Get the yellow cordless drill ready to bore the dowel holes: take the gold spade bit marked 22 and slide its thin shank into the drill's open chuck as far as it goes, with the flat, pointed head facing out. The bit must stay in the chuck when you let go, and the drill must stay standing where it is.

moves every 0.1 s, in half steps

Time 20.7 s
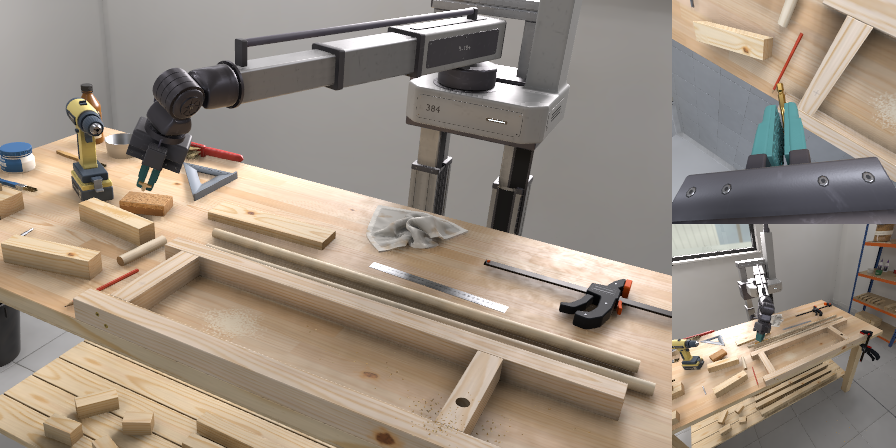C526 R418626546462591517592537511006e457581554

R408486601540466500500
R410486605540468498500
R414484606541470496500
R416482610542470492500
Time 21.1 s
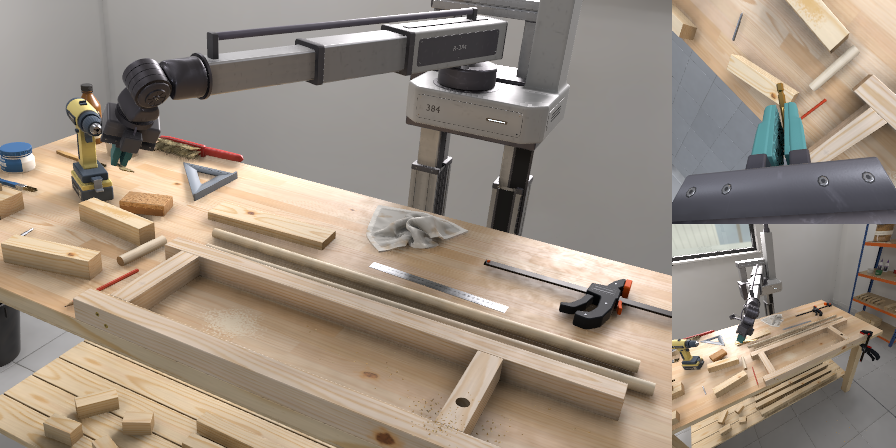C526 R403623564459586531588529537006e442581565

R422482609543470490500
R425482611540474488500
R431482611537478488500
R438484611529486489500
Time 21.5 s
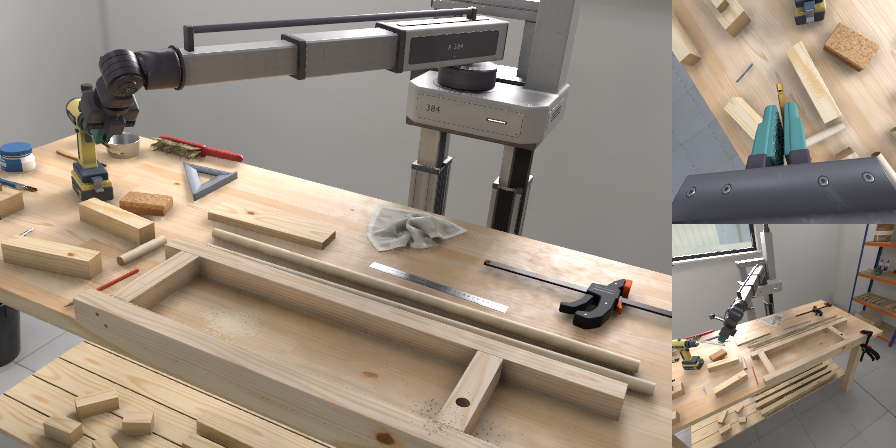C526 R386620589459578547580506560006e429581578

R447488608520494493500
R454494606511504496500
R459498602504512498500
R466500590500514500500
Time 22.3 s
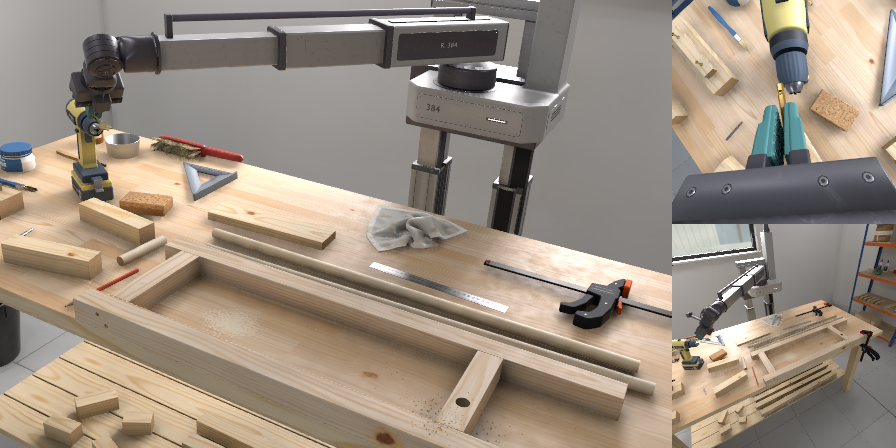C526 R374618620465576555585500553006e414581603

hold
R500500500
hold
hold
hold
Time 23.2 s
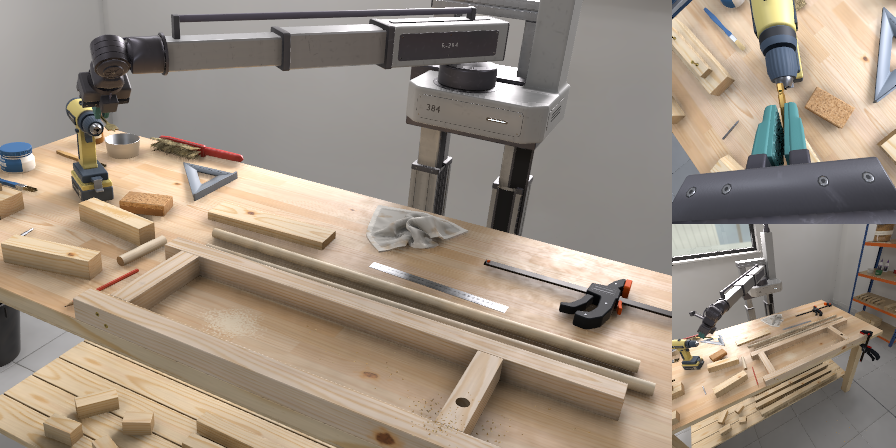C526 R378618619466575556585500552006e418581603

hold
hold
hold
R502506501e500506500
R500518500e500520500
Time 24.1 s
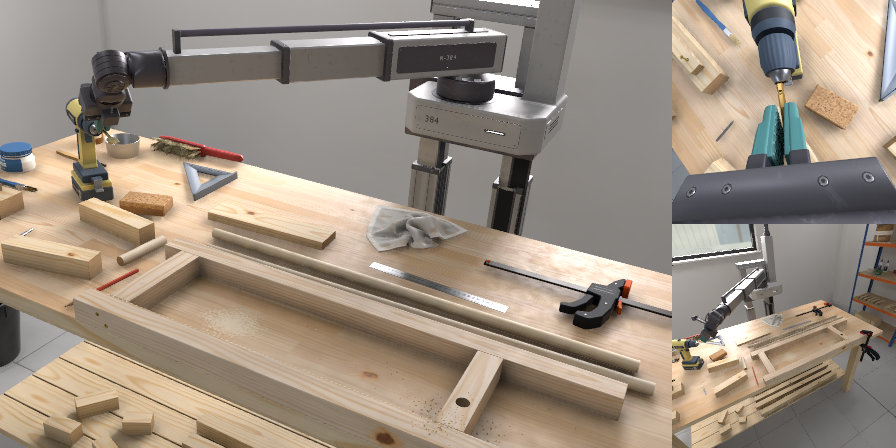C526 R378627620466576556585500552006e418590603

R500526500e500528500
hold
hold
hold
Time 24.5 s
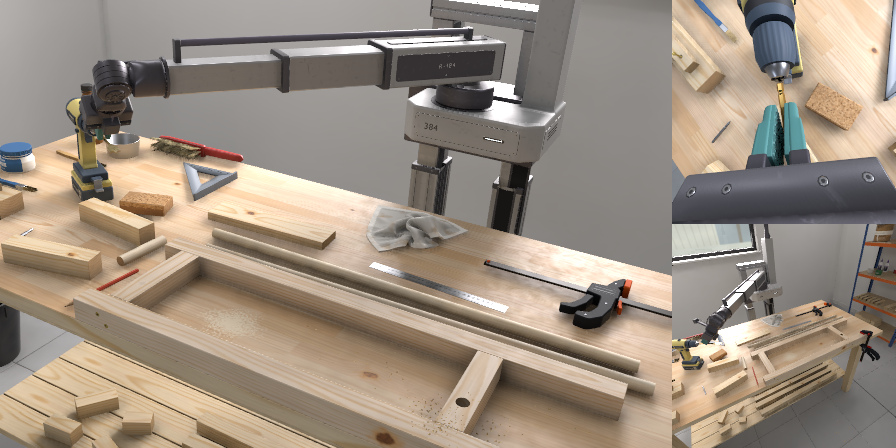C526 R378630620466576556585500552006e418593603

hold
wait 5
R500498503
R499498504
hold
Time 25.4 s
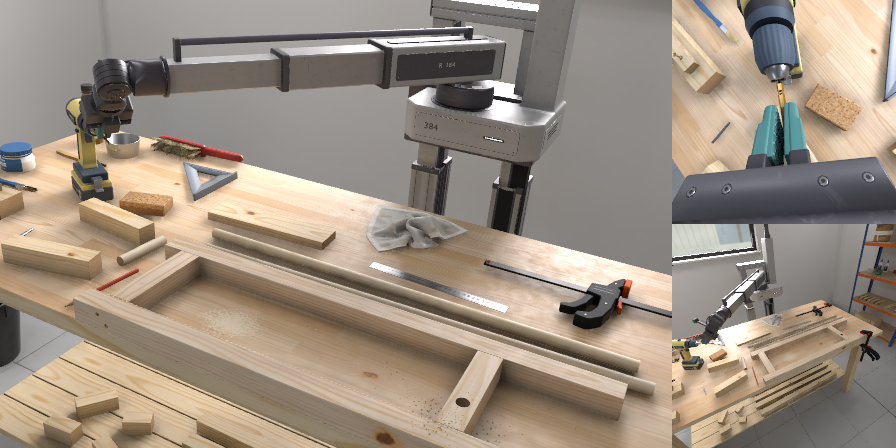C526 R378630620466576556585500552006e418593603

R498500503
R498502503
R498500503
R498500503
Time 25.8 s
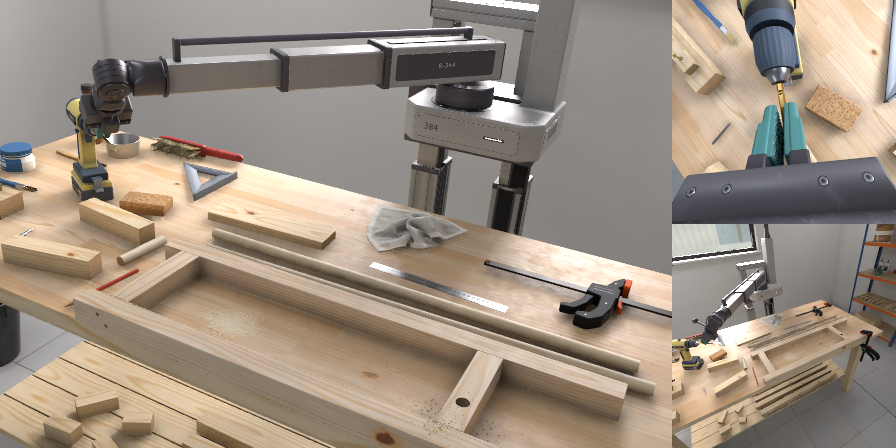C526 R378630621466576556585500552006e417593604

hold
R498500503
hold
R498500503
R500500500
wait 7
R500502500
hold
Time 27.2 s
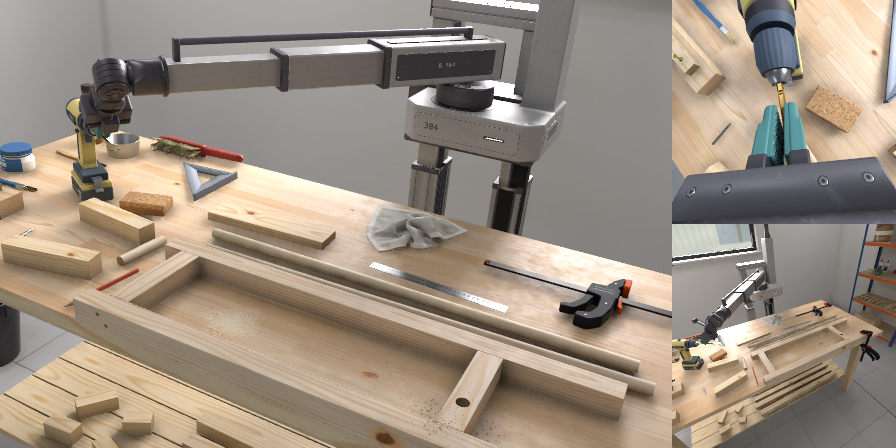C526 R378630621466576556585500552006e417593604

hold
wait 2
R501500498
R502500497
hold
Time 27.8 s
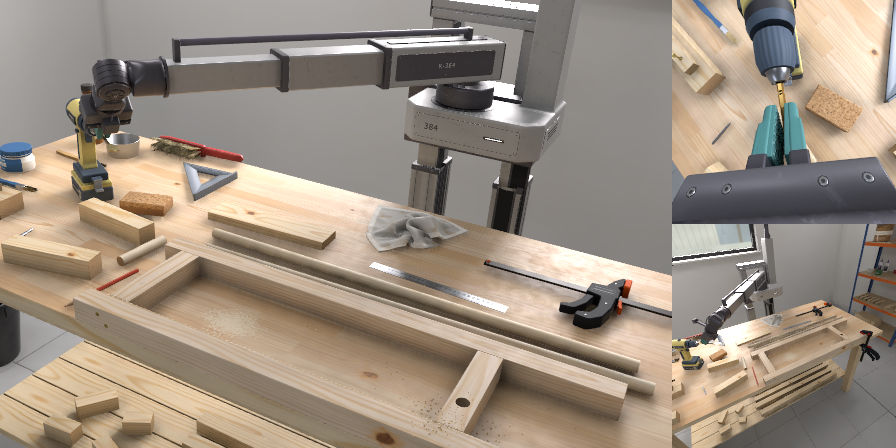C526 R378630620466576556585500552006e417593604

hold
R499500502
hold
R498500503
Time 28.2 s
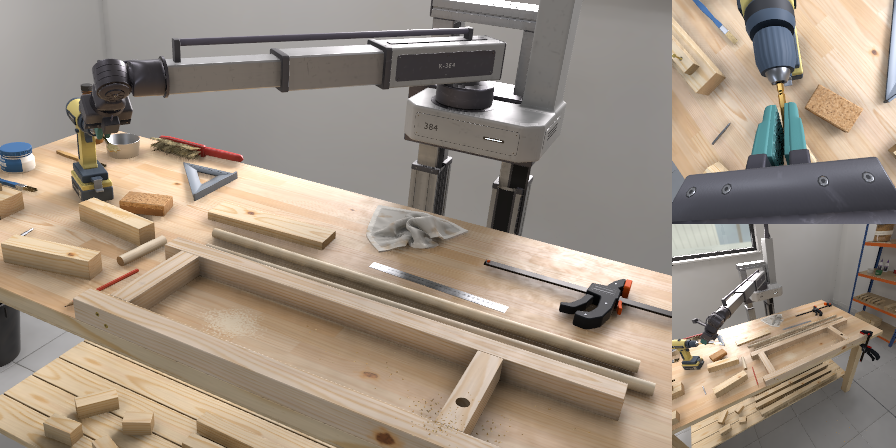C526 R378630621466576556585500552006e417593604

hold
hold
R500500503
R499500504
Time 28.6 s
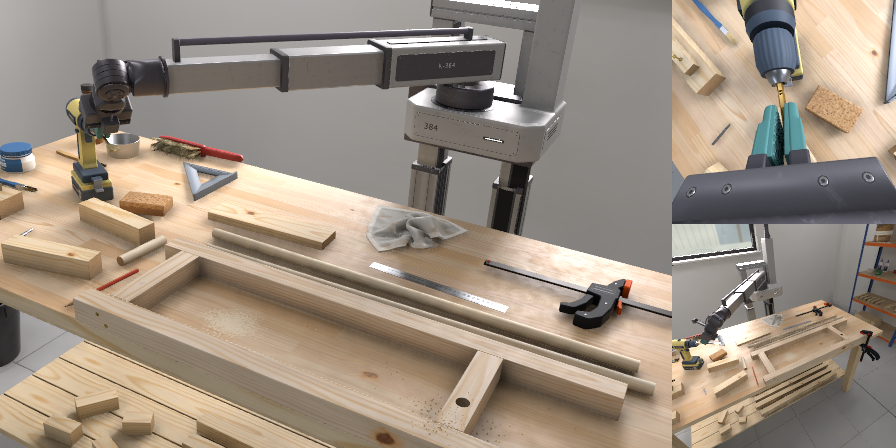C526 R378630621466576556585500552006e417593604

hold
R496500505
R494500508
R494500511
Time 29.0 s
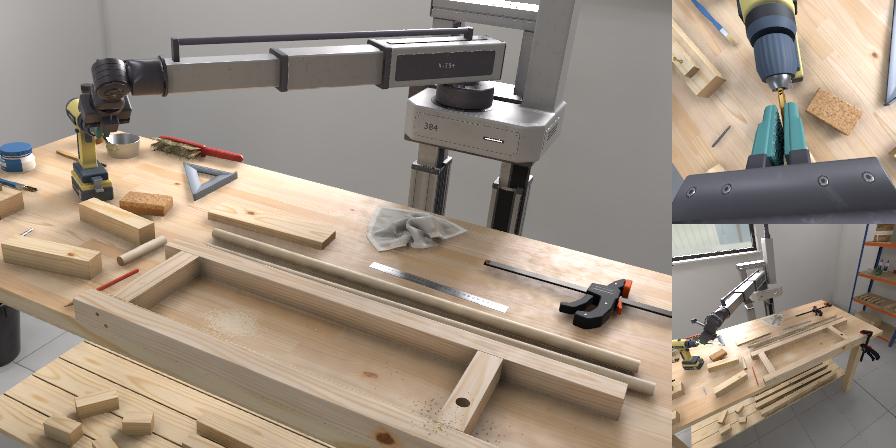C526 R377630622466576556585500552006e416593605

R494500511
R496500509
R493500510
R493500510
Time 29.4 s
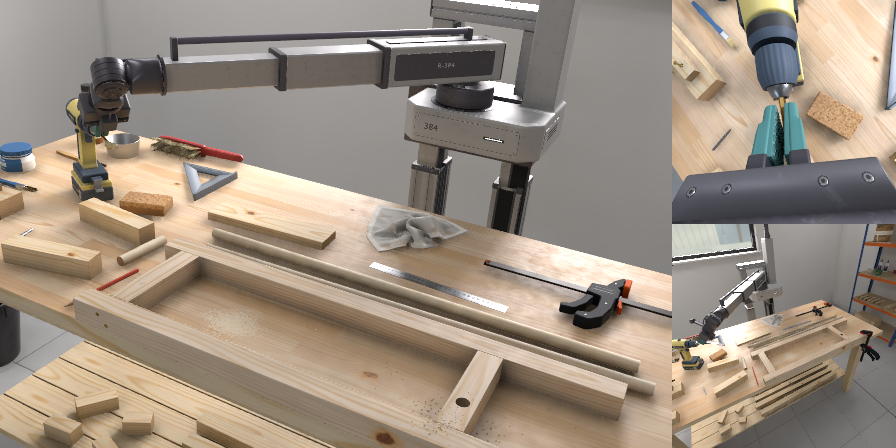C526 R375630624466576556585500552006e415593607

R493500510
R497500508
hold
R498500503
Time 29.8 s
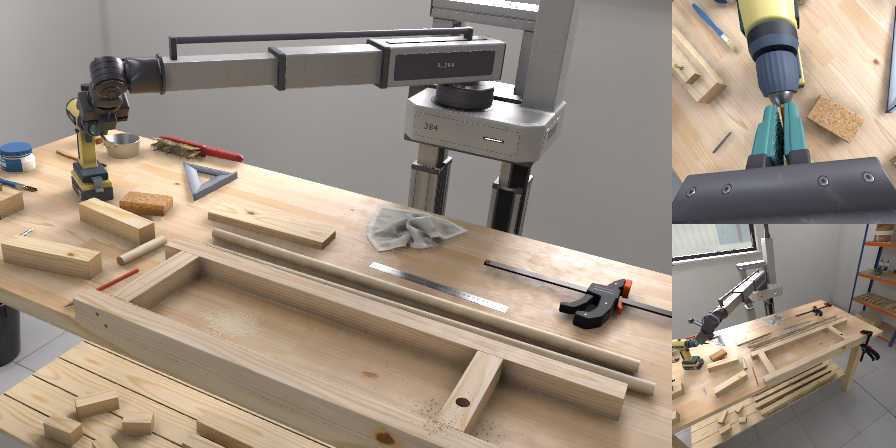C526 R375630626466576556585500552006e415593608

R498500503
R498500503
R498500503
R498500503
R496500505
R498500506
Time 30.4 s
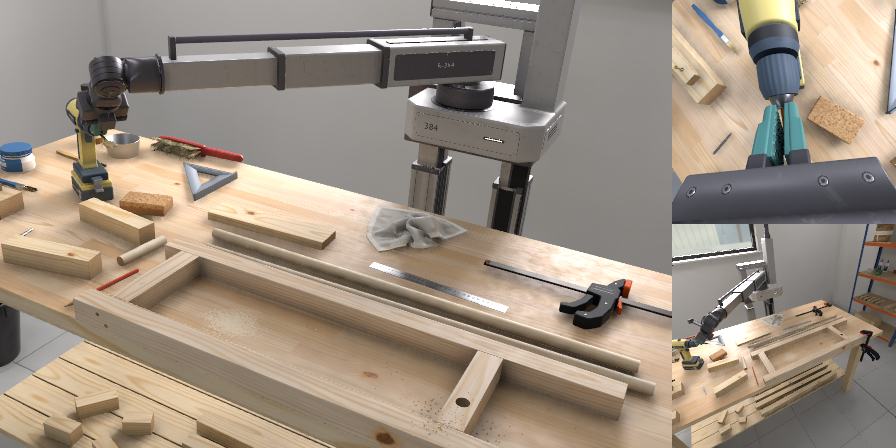C526 R374630626466576556585500552006e414593609

R500500500
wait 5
R499500502500500500538
hold
hold
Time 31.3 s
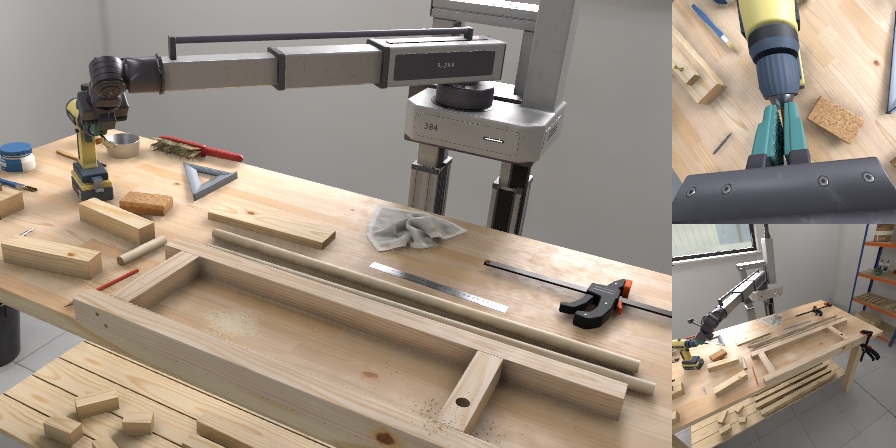C526 R374630626466576556585500552006e414593609

hold
R500500500
hold
hold
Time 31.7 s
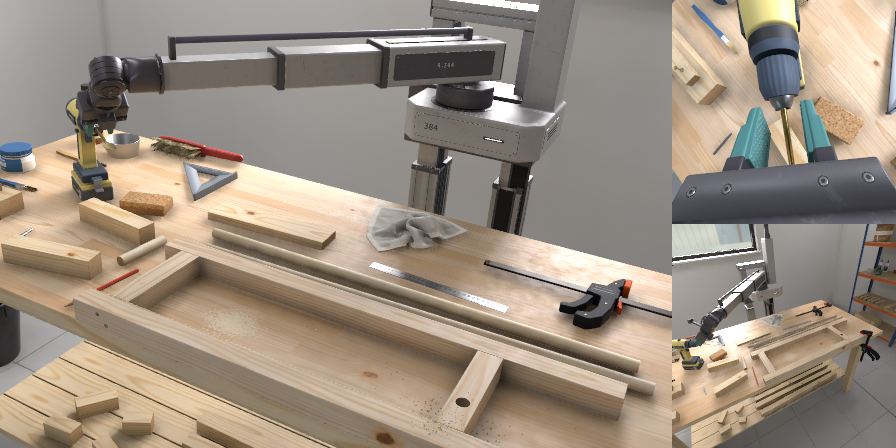C526 R374630626466576556585500552038e414593609

hold
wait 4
R500496500
R500484500e500484500
R500466500e500468500
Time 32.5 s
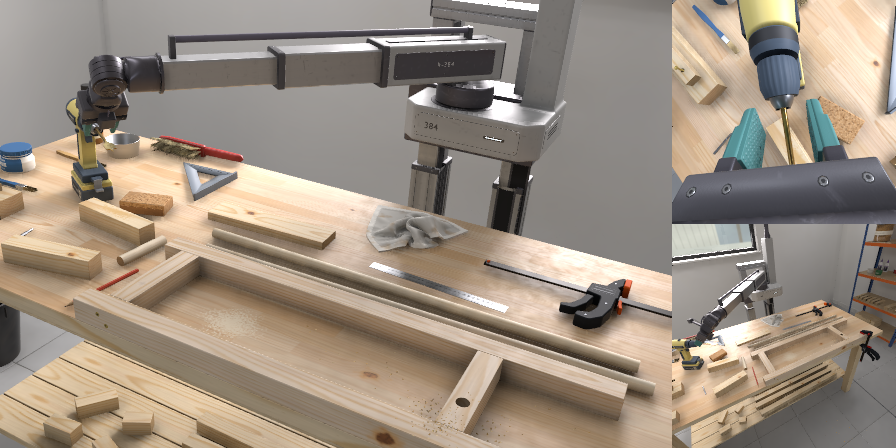C526 R374629626466576556585500552044e414592609

R500450500e501454498
R500440500e502450497
R500438500e504450495
R500440500e502452497
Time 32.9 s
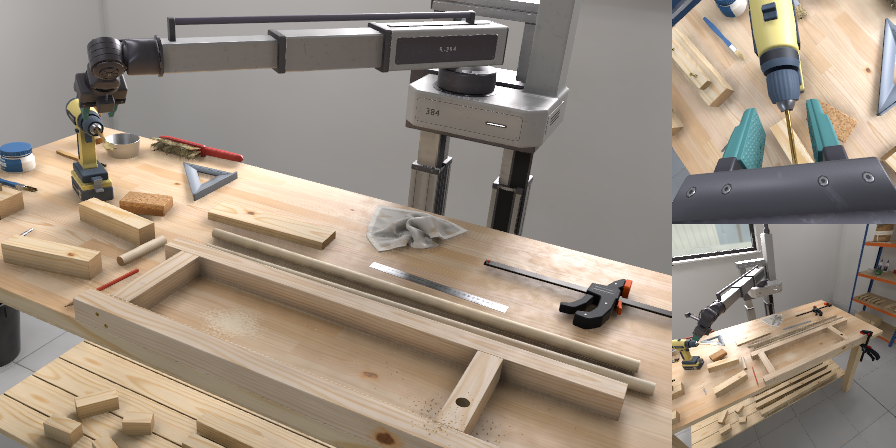C526 R374619626465575557585500552044e414582608

R500446500e500452500
R500460500e498456503
hold
R500494500
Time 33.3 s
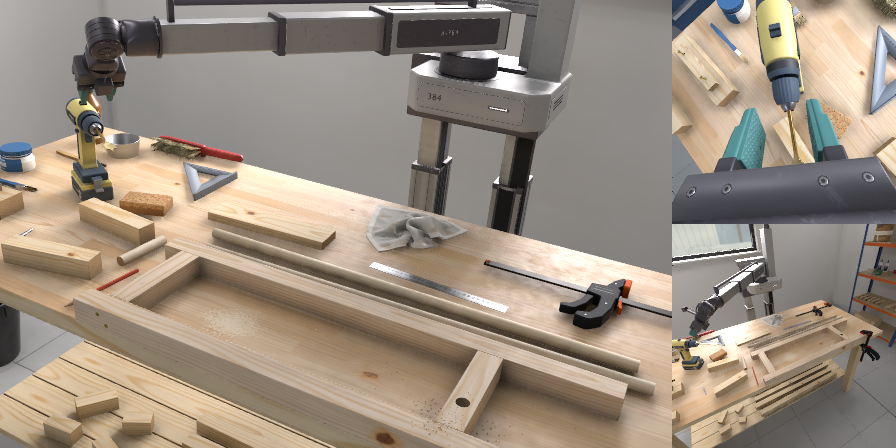C526 R374611626466576556585500552044e414574609

hold
hold
hold
hold
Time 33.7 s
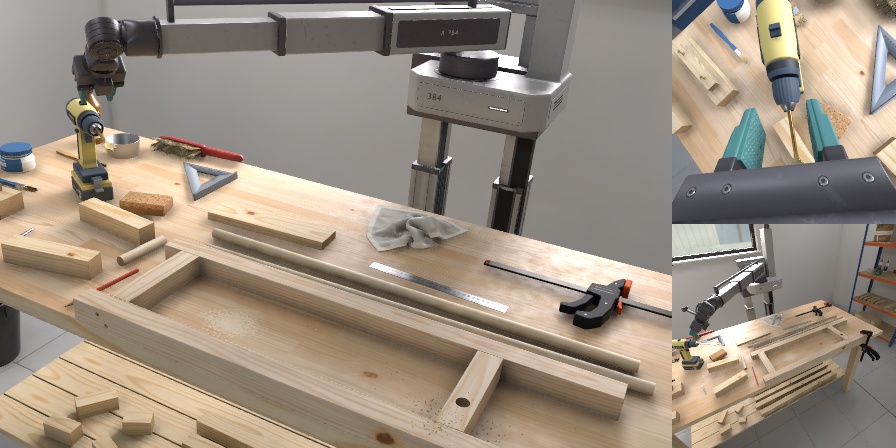C526 R374611626466576556585500552044e414574609

hold
hold
hold
hold
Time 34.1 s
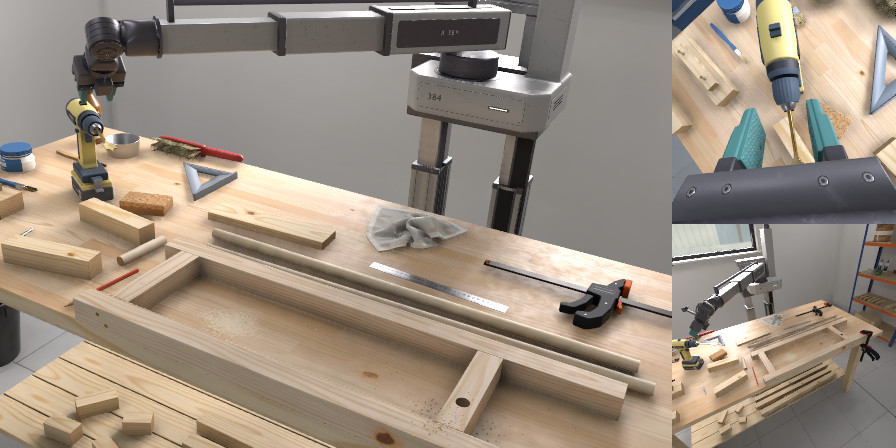C526 R374611626466576556585500552044e414574609

hold
hold
hold
hold
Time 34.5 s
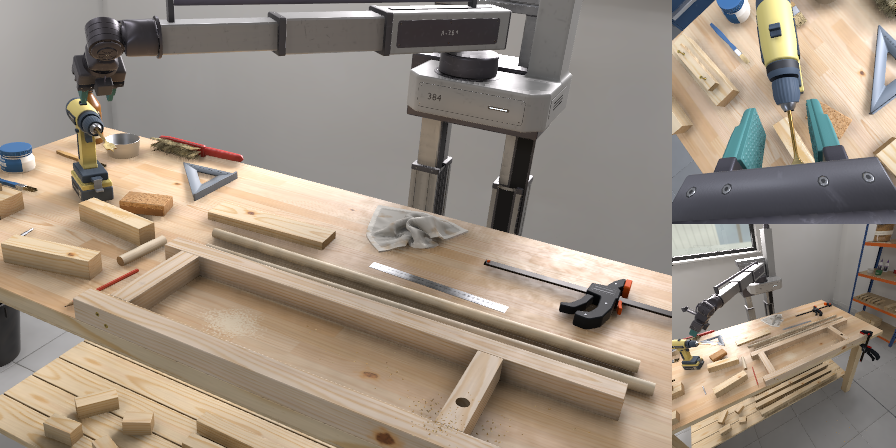C526 R374611626466576556585500552044e414574609

done
